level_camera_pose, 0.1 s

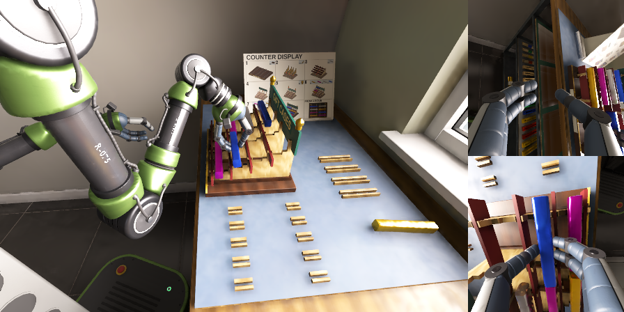R 4 385 522, 15 99 -3, -99 14 -6, 18, tips 0 -18 145, 12 18 147, -12 18 146. L -317 428 655, 59 62 52, 76 -65 -7, 28, tips 0 23 146, 12 -22 147, -12 -22 146. Base. Camera 523, 0 64 77, 100 -1 0
R501596381515599497401514494018t500500500i500500500m500500500 L421607414559562552576435493028t500500500i500500500m500500500 B500500500

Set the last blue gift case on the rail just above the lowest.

R501598381514599497401514495004t500509497i500491497m500493498
